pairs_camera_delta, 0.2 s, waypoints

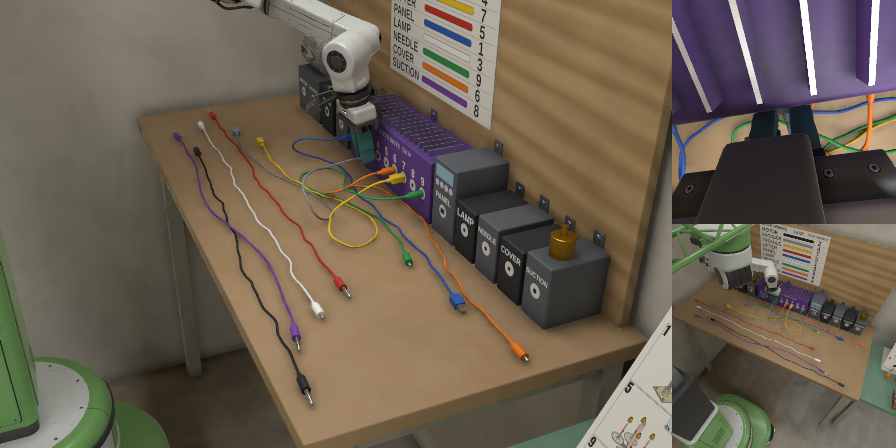R 62 -147 1630, 19 83 53, 38 44 -82, 16. Base. Camera 1553, -2 -88 -48

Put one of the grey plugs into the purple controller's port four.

position x=+12 y=-3 z=+4 rotation rx=+0.1 ry=+0.7 rz=+0.1 grip=-15 | base forward=+0 left=+0 turn_left=+0.0
